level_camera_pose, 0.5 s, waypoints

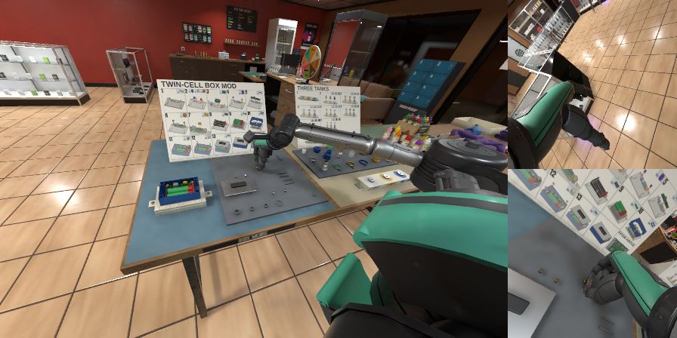R 53 363 529, -2 100 3, -35 -4 94, 9, tips 15 29 124, 16 63 125, 7 44 69, -10 40 61, -21 40 55. L -542 98 -5, 0 100 0, 95 0 -31, 96, tips 15 12 123, 21 -106 124, 4 -106 125, -13 -107 122, -28 -104 102. Base. Head -40 30. Camera 395, 5 59 81, 100 -9 0
R513591382498600503465496594009t500500500i500500500m500500500r500500500l500500500 L364524249500600500595500469096t500500500i500500500m500500500r500500500l500500500 B500500500 E500500

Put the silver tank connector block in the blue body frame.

R513588382498600503465496594000t502519494i502482493m500500495r500501496l499501496 L365524249
